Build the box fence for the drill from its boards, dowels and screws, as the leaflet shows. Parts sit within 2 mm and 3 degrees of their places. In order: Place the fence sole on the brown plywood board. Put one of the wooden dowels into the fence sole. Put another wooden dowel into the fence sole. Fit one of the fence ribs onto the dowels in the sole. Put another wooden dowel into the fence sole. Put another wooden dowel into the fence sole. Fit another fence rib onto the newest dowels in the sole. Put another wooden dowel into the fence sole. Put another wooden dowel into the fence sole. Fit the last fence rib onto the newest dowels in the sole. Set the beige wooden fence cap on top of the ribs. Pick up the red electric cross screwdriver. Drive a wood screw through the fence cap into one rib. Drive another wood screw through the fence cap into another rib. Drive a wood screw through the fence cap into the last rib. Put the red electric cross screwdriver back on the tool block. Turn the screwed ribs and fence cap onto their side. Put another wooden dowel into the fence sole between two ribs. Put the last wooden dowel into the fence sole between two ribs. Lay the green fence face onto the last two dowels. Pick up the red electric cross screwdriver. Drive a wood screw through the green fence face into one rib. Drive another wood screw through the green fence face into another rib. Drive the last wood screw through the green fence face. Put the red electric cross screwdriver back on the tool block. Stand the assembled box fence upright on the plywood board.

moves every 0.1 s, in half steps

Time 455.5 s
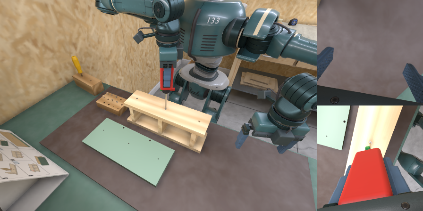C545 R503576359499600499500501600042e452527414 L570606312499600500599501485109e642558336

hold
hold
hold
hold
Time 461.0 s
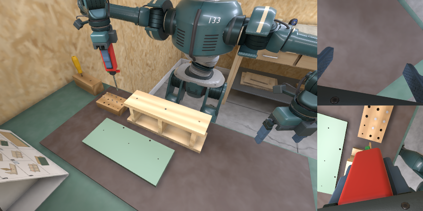C545 R446577391500600499501501600042e418541458 L587606318499600500600501502109e654558354

R470562518501502501500e496524534
R484562510e498518521
R494548503e498514510
R499532501e498512504
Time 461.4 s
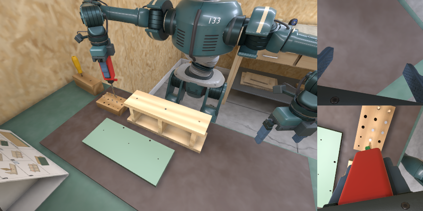C545 R442589393500600500502500600042e418545463 L587606318499600500600501502109e654558354

R500514500e498506504
Re500500500
hold
hold
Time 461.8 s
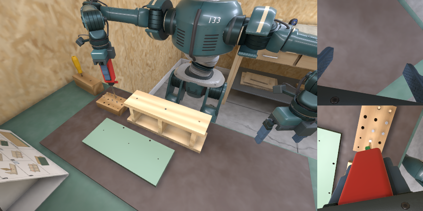C545 R442592393500600500502500600042e417546463 L587606318500600500600500502109e654558354

R500500500
R500504500
R500510500
R500514500
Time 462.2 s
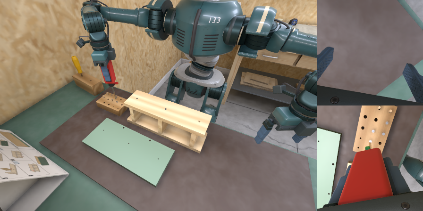C545 R442593393500600500502500600042e417546464 L587606318500600500600500502109e654558354

R500514500
R501512501
R501512501
R500512500
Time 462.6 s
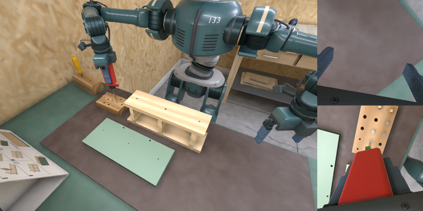C545 R442596393500600500502500600042e417548464 L587606318500600500600500502109e654558354

R500508500
R500508500501500499500
hold
hold
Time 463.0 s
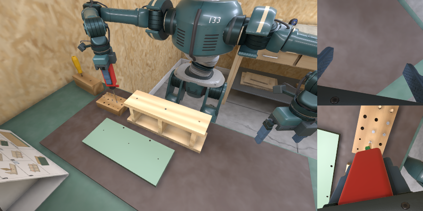C545 R442597393500600500502500600042e417548464 L588606318499600500600501502109e654558354

hold
hold
hold
hold
